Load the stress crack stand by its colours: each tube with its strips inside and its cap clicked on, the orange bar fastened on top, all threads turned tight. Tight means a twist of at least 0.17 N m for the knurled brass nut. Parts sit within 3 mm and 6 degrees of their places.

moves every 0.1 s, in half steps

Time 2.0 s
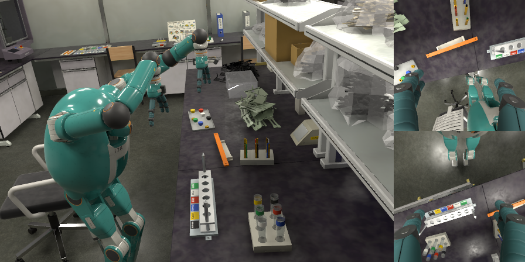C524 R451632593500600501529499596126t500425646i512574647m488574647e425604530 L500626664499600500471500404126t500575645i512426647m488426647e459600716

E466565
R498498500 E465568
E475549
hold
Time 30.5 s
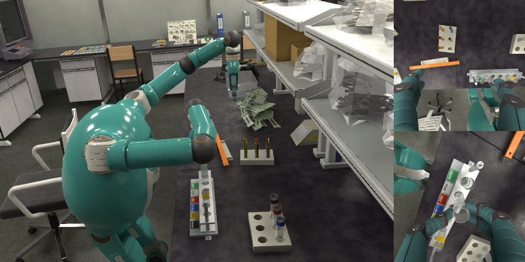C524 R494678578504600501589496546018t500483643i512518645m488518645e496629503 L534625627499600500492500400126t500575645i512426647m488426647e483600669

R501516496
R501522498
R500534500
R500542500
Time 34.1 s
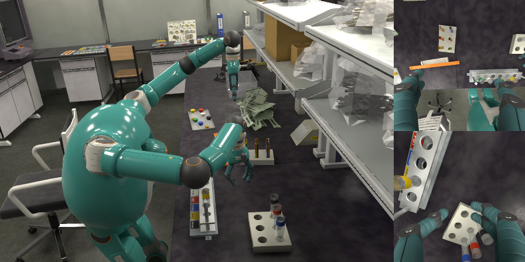C524 R531683537503600502589496546041t500471645i512529647m488529647e490632473 L534625627499600500492500400126t500575645i512426647m488426647e483600669

R568502426e491490481
R569500424498500499500e494494486
R569504424e496498491
R569506424
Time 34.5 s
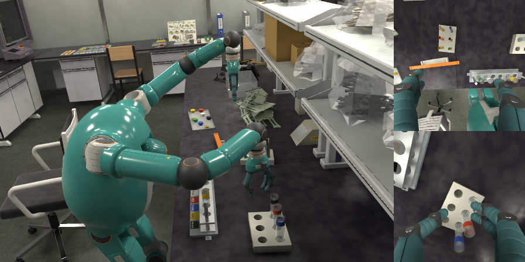C524 R547684520503600501589497545041t500471645i512529647m488529647e489631470 L534625627499600500492500400126t500575645i512426647m488426647e483600669

R569506426
R559512438
R541516456
R524514473
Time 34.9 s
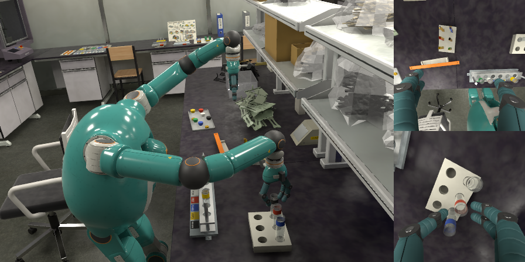C524 R558687508503600501589497545041t500471645i512529647m488529647e489632472 L534625627499600500492500400126t500575645i512426647m488426647e483600669

R509508490
R502502499
hold
hold
hold
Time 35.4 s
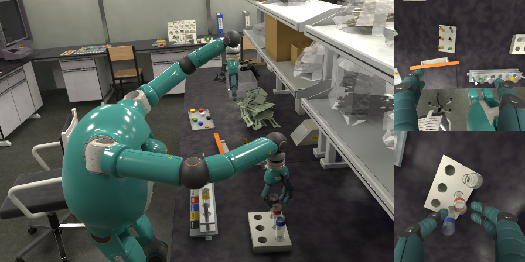C524 R558687507504600501589496545041t500471645i512529647m488529647e490632472 L534625627499600500492500400126t500575645i512426647m488426647e483600669

R500518500t500503501i500496500m500496500
R499536502t500511501i500488500m500488500
R499532502t500511500i500488500m500488500
R500516500t500504499i500497499m500497499
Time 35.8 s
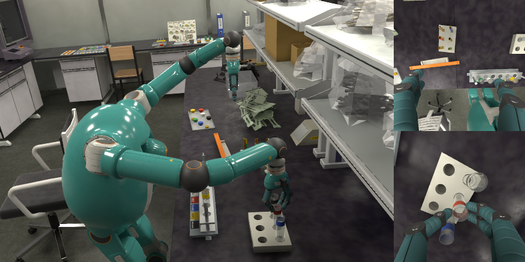C524 R559693507504600501589496545023t500479646i512519647m488520647e490635472 L534625627499600500492500400126t500575645i512426647m488426647e483600669

R500506500t500514494i500489496m500489496
Rt500524489i500482493m500482493
Rt500531484i500475490m500475490
R500498500t500531483i500475489m500475489
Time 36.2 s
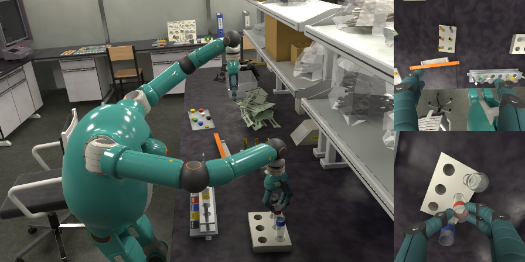C524 R558693507504600501589496545019t500482644i512517646m488518645e489635472 L534625627499600500492500400126t500575645i512426647m488426647e483600669

R500476500m500475489
R497450503
R481430517
R459430536e492460483
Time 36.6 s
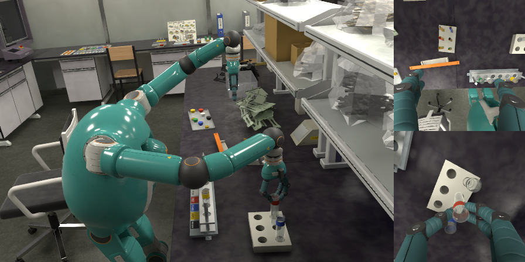C524 R555682510504600501589496545018t500482644i512517646m488518645e489631471 L534625627499600500492500400126t500575645i512426647m488426647e483600669

R439446554
R423470566500500500500
R417486572
R417494574500500500500
